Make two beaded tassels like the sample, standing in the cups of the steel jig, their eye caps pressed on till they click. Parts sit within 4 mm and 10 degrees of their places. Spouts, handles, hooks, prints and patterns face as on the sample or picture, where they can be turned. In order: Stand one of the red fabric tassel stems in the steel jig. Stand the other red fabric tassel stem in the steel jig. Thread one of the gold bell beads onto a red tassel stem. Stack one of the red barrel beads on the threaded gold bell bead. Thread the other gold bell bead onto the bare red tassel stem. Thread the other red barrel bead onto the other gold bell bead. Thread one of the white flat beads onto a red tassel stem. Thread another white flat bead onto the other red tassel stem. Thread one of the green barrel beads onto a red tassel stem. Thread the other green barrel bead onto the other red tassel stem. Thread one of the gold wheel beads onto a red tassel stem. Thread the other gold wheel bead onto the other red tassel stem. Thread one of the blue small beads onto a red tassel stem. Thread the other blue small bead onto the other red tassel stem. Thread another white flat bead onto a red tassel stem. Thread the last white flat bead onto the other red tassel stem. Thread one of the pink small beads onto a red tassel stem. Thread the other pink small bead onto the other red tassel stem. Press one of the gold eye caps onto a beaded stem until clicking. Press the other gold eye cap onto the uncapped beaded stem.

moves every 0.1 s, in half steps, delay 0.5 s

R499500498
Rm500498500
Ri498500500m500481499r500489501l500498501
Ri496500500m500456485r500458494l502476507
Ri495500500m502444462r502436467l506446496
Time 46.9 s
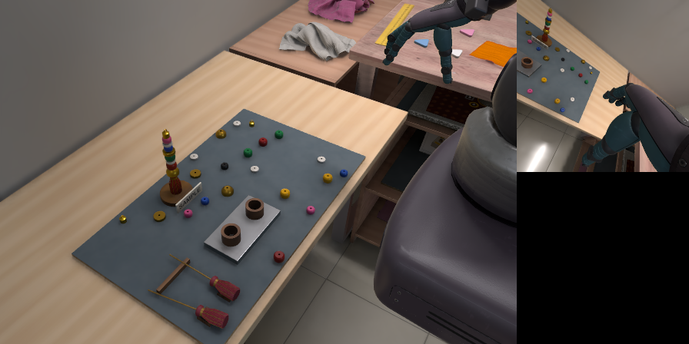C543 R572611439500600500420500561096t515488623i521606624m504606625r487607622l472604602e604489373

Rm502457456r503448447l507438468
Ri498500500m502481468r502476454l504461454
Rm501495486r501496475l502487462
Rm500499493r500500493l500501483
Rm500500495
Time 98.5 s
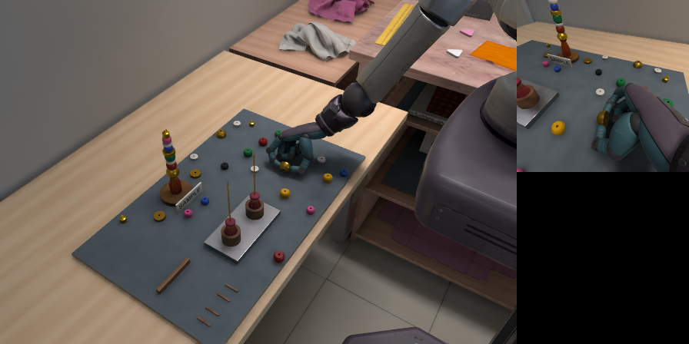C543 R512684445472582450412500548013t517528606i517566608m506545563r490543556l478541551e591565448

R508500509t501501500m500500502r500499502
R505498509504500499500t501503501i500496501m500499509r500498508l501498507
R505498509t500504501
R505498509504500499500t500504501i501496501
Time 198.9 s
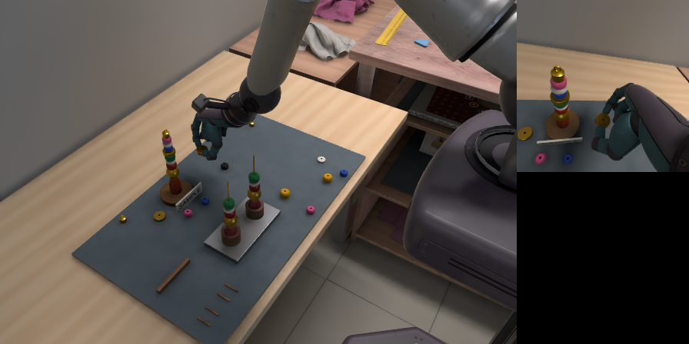C543 R469659436470594484453501588012t517528607i518564608m506545563r490541557l478541551e521526397

R595474421499542498500
R573498437499536498500
R547510457500528497500
R524512476502516499500
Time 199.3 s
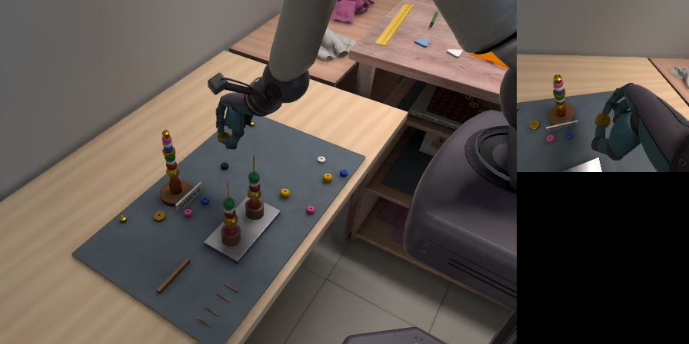C543 R481645427468594489468500595012t517528607i518564608m506545563r490543556l478541551e524514381

hold
hold
hold
R503500500
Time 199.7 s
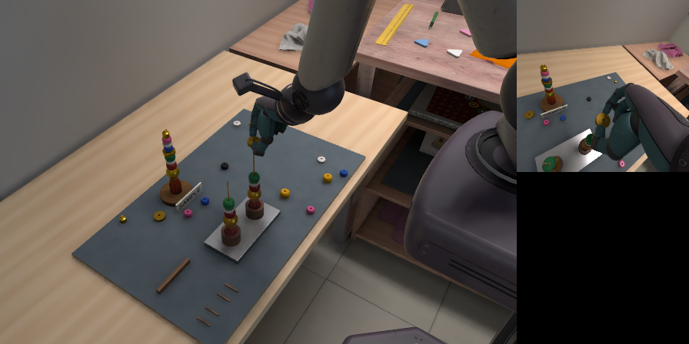C543 R497639413466594497492501600012t517528607i518564608m506545563r490543556l478541551e527508359

hold
hold
R492500499
R482500500
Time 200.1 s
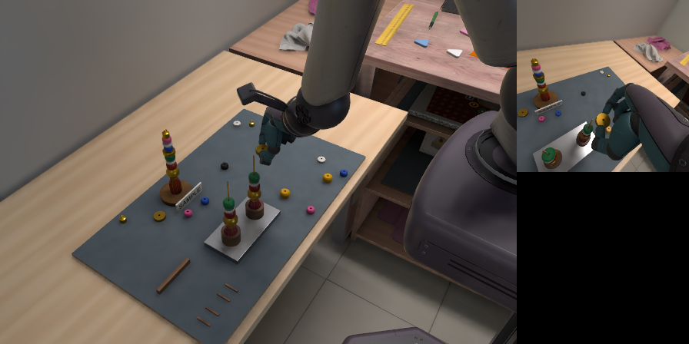C543 R499640411466594499497500600012t517528607i518564608m506545563r490543556l478541551e526510356

R476500500
R480502499
R489504499
R496508501
R501512502
R503516500
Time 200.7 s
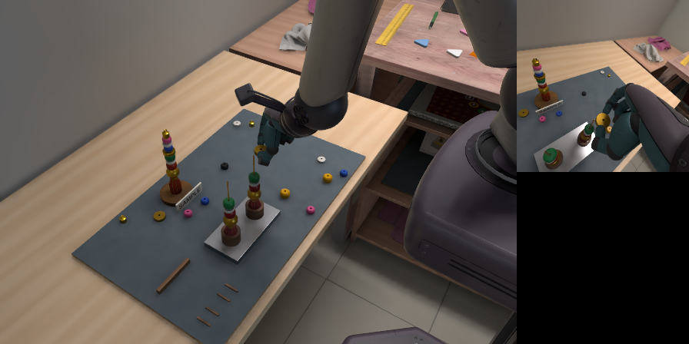C543 R497640411466594499497500600012t517528607i518564608m506545563r490543556l478541551e525510355

R503526500
R503536500
R503548500
R503550500
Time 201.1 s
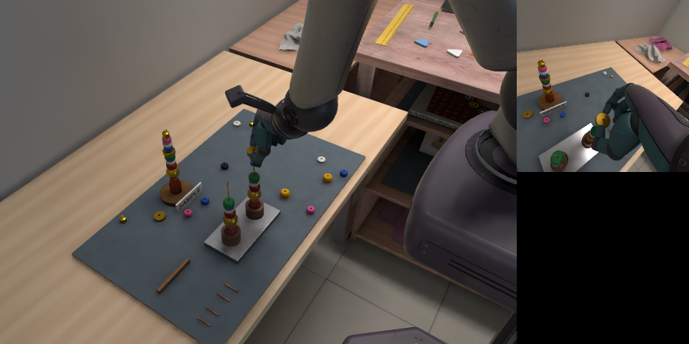C543 R495641411466594499497500600012t517528607i518564608m506545563r490543556l478541551e524511354

R503544500
R503534500t500505498i501494498
R503522500t500502499i500498499
Rt500499500i500501500
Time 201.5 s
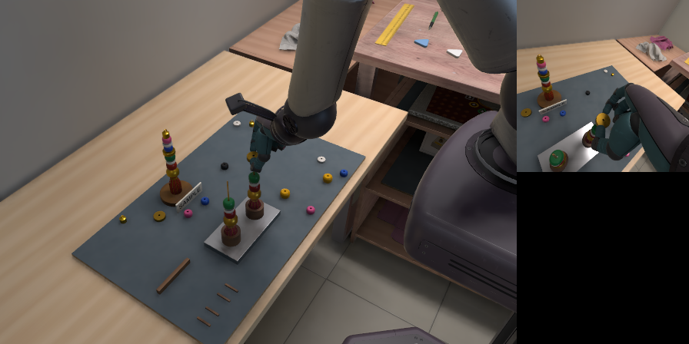C543 R495646411467594499497500600012t517528607i518564608m506545563r490543556l478541551e519516357

R503504500t500496500i500503500
Rt499494500i499505500
Rt499493501i499507500m500499505r500498504l500500503
Rt499497500m500498507r500499504l500499503
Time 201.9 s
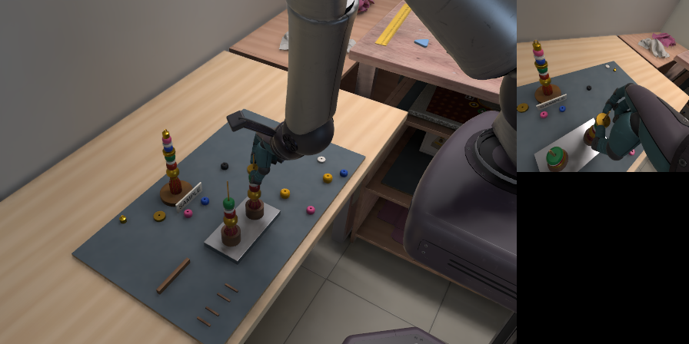C543 R495653411466594499497500600012t517528607i517564608m506545563r490543556l478541551e514522360

Rm500499509r500498507l501498506
Rt500501499m500500506l500499503
R506496500499498498500m500501504r499500504l500500503
R514492501500492497500r500500502l500500502
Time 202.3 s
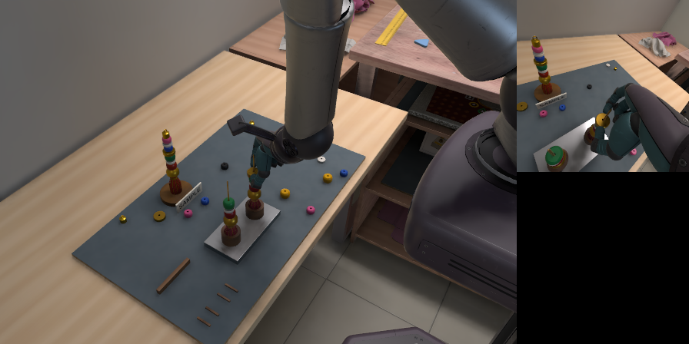C543 R495654411466594499497500600018t517523607i517568608m506545563r490543556l478541551e514523360

R520480501499484493500m500500502r500500502
R520464501501472489500
R507448502503462485500r500500502l501500501
R487438500504456483500
